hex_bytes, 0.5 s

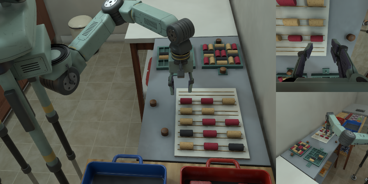R 88 714 804, 0 100 1, -99 0 11, 54. Base. Camera 795, -7 66 74, 99 11 0

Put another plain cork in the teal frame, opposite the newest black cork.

AA97408BB7FC7FC8088D8800800800
